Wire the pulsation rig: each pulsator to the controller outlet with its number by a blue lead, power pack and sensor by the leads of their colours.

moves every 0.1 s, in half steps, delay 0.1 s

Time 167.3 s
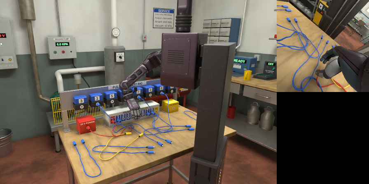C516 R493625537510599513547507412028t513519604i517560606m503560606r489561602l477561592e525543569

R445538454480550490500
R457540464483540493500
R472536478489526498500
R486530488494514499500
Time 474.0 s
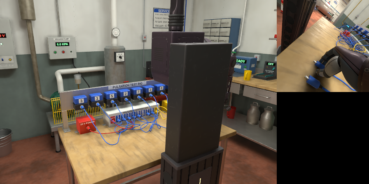C516 R612644544497599489404494471017t513522605i518552605m504551605r489551602l477554592e628539545

Rt500507500i500495500m500495500r500495500l500494500
Rt500508499i500495500m500495500r500495500l500494500
Rt500503499m500499500r500495500l500494500
Rt501510497i500497498m500498498r500496500
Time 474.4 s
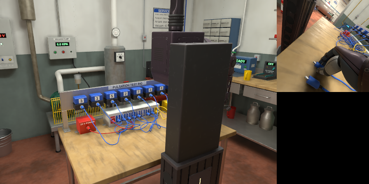C516 R612644544497599489405494471011t513524605i518548606m503548606r489545602l477546592e628539545

Rt501517495i499494497m500497498
Rt502523492i499492496m500495497
Rt502521493i499491497
Rr501497499
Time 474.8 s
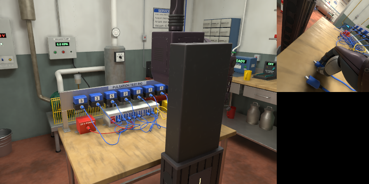C516 R612645545497599489405494471009t513527605i517548605m503548605r489543603l477544592e628539545

hold
Rt501520493i500489496
hold
hold
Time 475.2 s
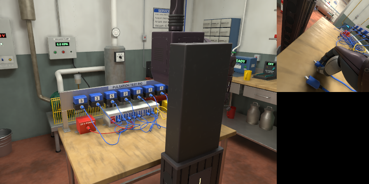C516 R612645545497599488405494471009t513527605i518548606m503548605r490543602l477544592e628539545

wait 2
R498498499
R498494499
R497486501500496500500
R494476504501492498500
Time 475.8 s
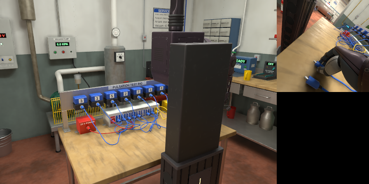C516 R612643545497599488405494470009t513527605i518548606m503548605r490543603l477544592e629538545

R489468510502478496500
R485464519502464496500
R479464528502448495500
R475468537503436493500
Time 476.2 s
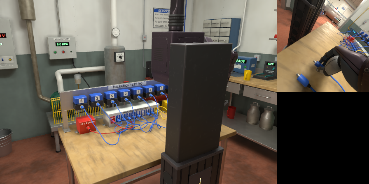C516 R610636548502599490415497448009t513527605i518548606m503548605r490543603l477544592e629532546

R473472541506430492500
R473474541508426492500
R474476539508426492500
R474476539510426493500e479500522
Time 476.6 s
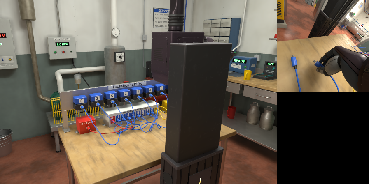C516 R604630558511599500459505409009t513527605i518548606m503548605r490543603l477544592e625530552

R474474539509426495500e481502518
R476474540510424498500
R476474540510426498500
R476476540511426500500
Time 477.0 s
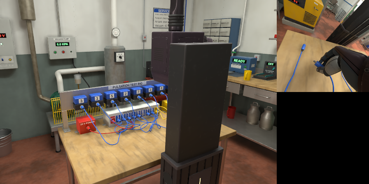C516 R599626566510599512506511401009t513527605i518548606m503548605r490543603l477544592e621529556

R476476540510426502500
R477474538510426502500
R477474538510426502500
R476474540509426504500
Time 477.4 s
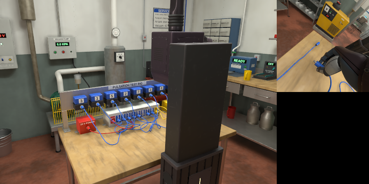C516 R594620576497598522561519423009t513527605i518548606m503548605r490543603l477544592e618527558

R478476540508426508500
R478476540508428508500
R478474540506428507500e504480500
R477474542505426509500
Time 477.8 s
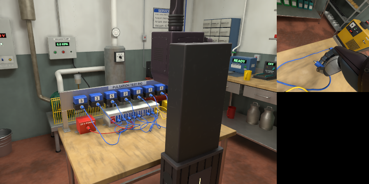C516 R589615584482596521588525460009t513527605i518548606m503548605r490543603l477544592e618524559

R477474542502426510500
R479474541502426510500
R479476543502428510500
R476478544500430511500
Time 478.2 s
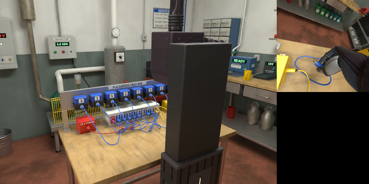C516 R584610593467594508594532511009t513527605i518548606m503548605r490543603l477544592e621522557

R474480543499440508500
R474484543499452506500
R476490540498468504500
R482496531499482502500
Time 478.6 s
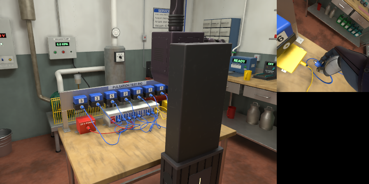C516 R579607602462592494583537543009t513527605i518548606m503548605r490543603l477544592e620521558

R487500520
R491500509500498500500
hold
hold
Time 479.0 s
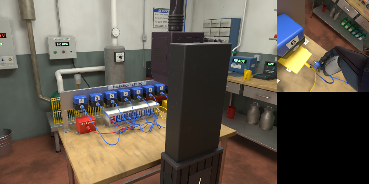C516 R577607605462592492581537545009t513527605i518548606m503548605r490543603l477544592e617521560

R499498497502500501500
hold
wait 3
R501500498
hold
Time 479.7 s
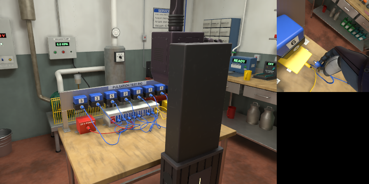C516 R577607605461592493581537546009t513527605i518548606m503548605r490543603l477544592e618521559

hold
hold
R495498502
R491498511500498500500
R484500526500494500500
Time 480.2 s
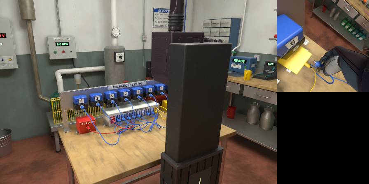C516 R577607606461592493581538546009t513527605i518548606m503548605r490543603l477544592e617521560

R479500537502492501500e467498525
R477500542502492501500
R476498544502492501500
R480498535
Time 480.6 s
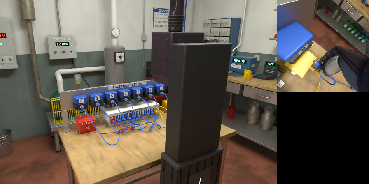C516 R573607614461592491578538550009t513527605i518548606m503548605r490543603l477544592e610521565

R483498528502496501500
R489498519
R492498514
R494498508
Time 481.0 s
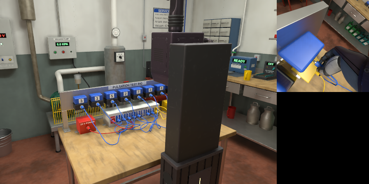C516 R570607620461592490576538552009t513527605i518548606m503548605r490543603l477544592e606522567

R496498505
hold
hold
Rt502525490i499487495m501493497r500496498l500499500
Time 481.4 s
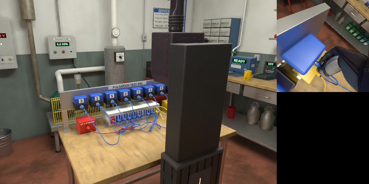C516 R570607620461592490576538552008t513527605i518548606m503548605r490543603l477544592e605522567

R495498502t504535482i498481492m501490496r500495497
R493498506t505539478i498479490m501489495r501494497
R490498507m500488495
R489498510t505539477i498478489m500488494l500499500
R485498513t506540477
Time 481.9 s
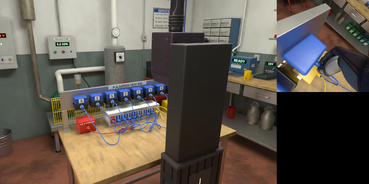C516 R569607621462592490577538552007t512527605i517548606m502547605r489543602l477543592e604522568

R485498515
R483496519
R480496520
R481500518
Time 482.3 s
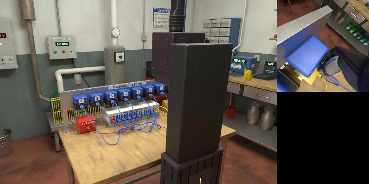C516 R569607622462592490577538552007t512528605i517548606m502547605r489543602l477542592e602523569

R484498517
R486498518
R485498520
R487498518
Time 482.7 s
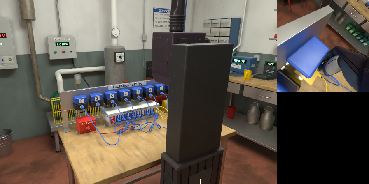C516 R568607623462592490577538552007t510527604i517548606m502547605r489543602l477542592e601523569

R491498509
R497500501
R501500492
R504500486
